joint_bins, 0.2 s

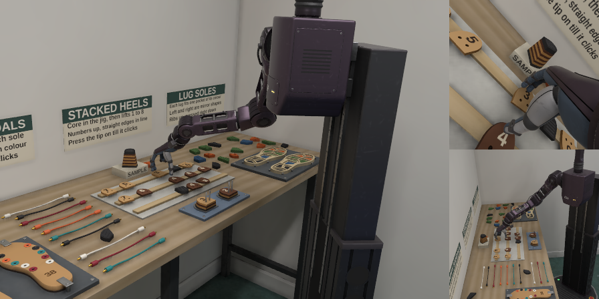R joints -9 40 5 82 20 -47 38, 391 -470 43, 0 1 -100, 81 -59 -1, 66, tips 13 0 105, 20 78 105, 5 78 106, -8 34 55, -18 33 50. Torso joints 870. Base. Camera 363 1028 601, -12 -95 -30, -99 11 5

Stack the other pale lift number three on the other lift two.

144 134 120 101 144 142 112 208 128 128 128 128 128 128 128 128 128 128 128 128 128 128 128 128 128 128 128
